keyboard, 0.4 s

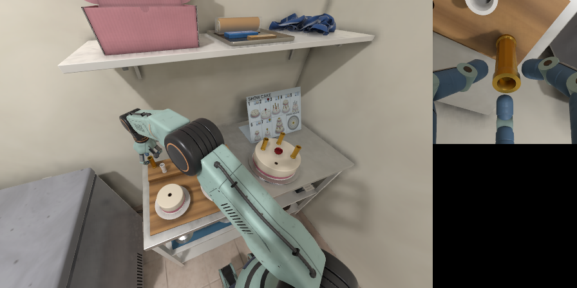R -336 567 469, -13 99 11, -94 -8 -33, 37, tips 0 -26 146, 23 13 147, -23 13 146. Base. Head -21 45. Camera 683, 0 71 71, 100 0 0

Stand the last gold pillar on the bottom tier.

> f15 x12 thumb 0 3 1 index -4 -2 0 middle 3 -2 1
